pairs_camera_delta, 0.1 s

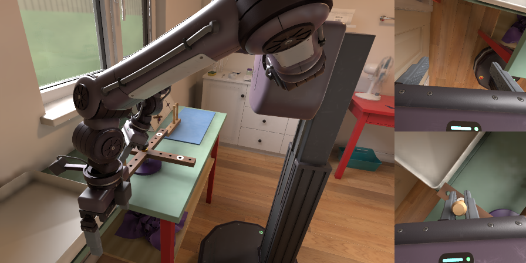R -254 91 753, -51 84 18, -43 -43 79, 13. L -184 201 492, -6 89 45, 16 -44 88, 110. Base. Camera 568, 7 -89 -45

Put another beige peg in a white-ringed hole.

R: position x=+0 y=+7 z=+4 grip=-13 | L: position x=+0 y=+0 z=+0 rotation rx=+0.0 ry=+0.0 rz=-0.1
